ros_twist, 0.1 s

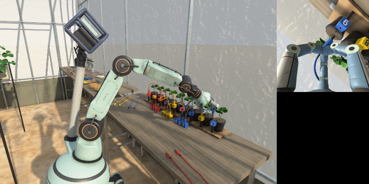R 615 -291 174, 71 -29 -64, 12 95 -30, 0, tips 0 -7 134, 5 4 131, -7 7 134. Base. Camera -232 -827 561, 50 81 -30, 85 -52 -1

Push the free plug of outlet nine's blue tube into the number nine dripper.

twist: {linear: {x: 0.002, y: 0.011, z: -0.002}, angular: {x: 0.05, y: 0.05, z: -0.30}}
gripper: {position: 0.006}
thumb: {thumb_x: 0.000, thumb_y: 0.000, thumb_z: 0.000}
index: {index_x: 0.000, index_y: 0.000, index_z: 0.000}
middle: {middle_x: 0.000, middle_y: 0.000, middle_z: 0.000}
cmd_vel: {linear: {x: 0.000, y: 0.000}, angular: {z: 0.00}}
